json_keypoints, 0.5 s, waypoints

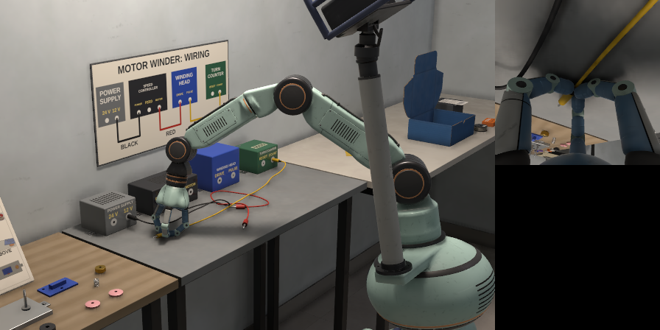R 500 374 800, 2 26 -97, -100 -1 -2, 3, tips 0 -14 131, 2 3 130, -9 6 131. Base. Camera -852 1686 1616, 60 -74 -31, -78 -63 0
{"arm": {"points": [497.7, 343.1, 916.0, 511.2, 374.0, 800.3, 488.2, 373.9, 799.9], "thumb": [0.0, -13.9, 131.3], "index": [2.2, 2.8, 130.3], "middle": [-9.2, 6.2, 130.5]}, "base": [0.0, 0.0, 0.000]}

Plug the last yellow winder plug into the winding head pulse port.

{"arm": {"points": [497.5, 344.1, 938.5, 509.6, 375.4, 822.9, 489.6, 375.3, 822.5], "thumb": [0.0, -7.6, 128.3], "index": [-3.7, -2.1, 125.5], "middle": [-3.0, 1.2, 126.7]}}
